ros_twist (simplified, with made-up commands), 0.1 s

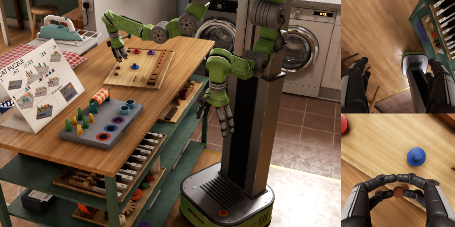R 293 -638 49, -20 3 -98, 17 98 -1, 0, tips 18 -9 130, 18 4 130, -18 19 130, -18 -17 130. L 424 308 176, 0 0 -100, 0 -100 0, 126, tips 18 74 147, 18 -74 147, -18 -74 147, -18 74 147. Base. Camera 1307 1260 1016, -49 -69 -53, -82 58 1

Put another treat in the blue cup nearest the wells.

right_twist: {linear: {x: 0.141, y: 0.028, z: 0.047}, angular: {x: 0.00, y: 0.00, z: 0.70}}
right_gripper: {position: 0.000}
right_thumb: {thumb_x: 0.000, thumb_y: 0.000, thumb_z: 0.000}
right_index: {index_x: 0.000, index_y: 0.000, index_z: 0.000}
right_middle: {middle_x: 0.000, middle_y: 0.000, middle_z: 0.000}
right_ring: {ring_x: 0.000, ring_y: 0.000, ring_z: 0.000}
left_twist: {linear: {x: 0.000, y: 0.000, z: 0.000}, angular: {x: 0.00, y: 0.00, z: 0.00}}
left_gripper: {position: 0.126}
left_thumb: {thumb_x: 0.000, thumb_y: 0.000, thumb_z: 0.000}
left_index: {index_x: 0.000, index_y: 0.000, index_z: 0.000}
left_middle: {middle_x: 0.000, middle_y: 0.000, middle_z: 0.000}
left_ring: {ring_x: 0.000, ring_y: 0.000, ring_z: 0.000}
cmd_vel: {linear: {x: 0.000, y: 0.000}, angular: {z: 0.00}}
